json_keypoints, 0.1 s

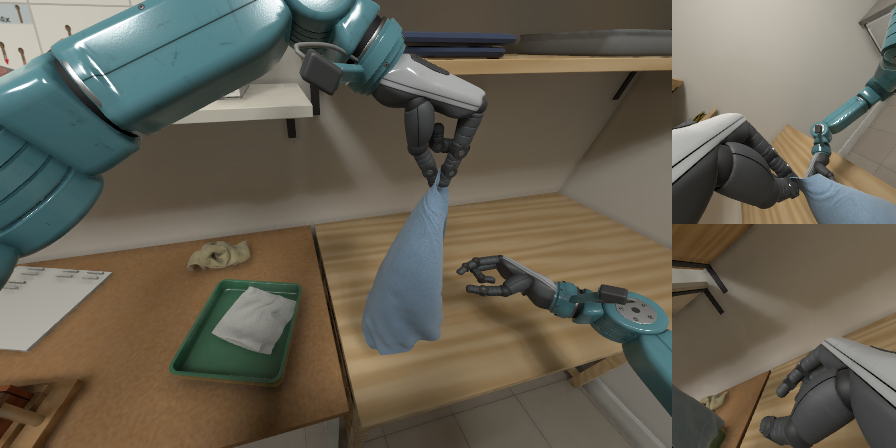R 411 -349 174, 20 95 -26, 98 -20 2, 15, tips 15 26 124, 16 67 125, 6 43 74. L 399 -198 427, -6 -25 -97, 23 94 -26, 0, tips 12 -41 124, 17 -49 125, 6 -45 62. Base. Head -12 38. Camera 178 -18 552, 77 -16 -62, -21 -98 0
{"right": {"points": [387.3, -462.5, 204.8, 394.0, -345.7, 173.2, 428.0, -352.6, 173.9], "thumb": [15.1, 25.7, 124.1], "index": [15.6, 67.3, 125.0], "middle": [6.3, 43.5, 74.2]}, "left": {"points": [406.1, -167.5, 543.2, 400.9, -188.5, 424.8, 396.4, -207.2, 430.0], "thumb": [11.9, -40.8, 124.3], "index": [17.1, -48.6, 124.8], "middle": [6.2, -45.1, 62.5]}, "base": [0.0, 0.0, 0.000], "head": [-0.209, 0.664]}

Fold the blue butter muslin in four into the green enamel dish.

{"right": {"points": [357.7, -449.5, 200.3, 375.9, -332.9, 172.8, 409.0, -343.1, 173.4], "thumb": [15.3, 25.4, 124.2], "index": [15.5, 67.7, 125.0], "middle": [6.3, 43.4, 74.3]}, "left": {"points": [405.8, -167.2, 543.5, 400.7, -188.0, 425.0, 396.1, -206.9, 430.2], "thumb": [18.6, -71.3, 110.2], "index": [23.4, -20.7, 108.9], "middle": [6.2, -44.8, 63.1]}, "base": [0.0, -0.2, 0.000], "head": [-0.212, 0.664]}
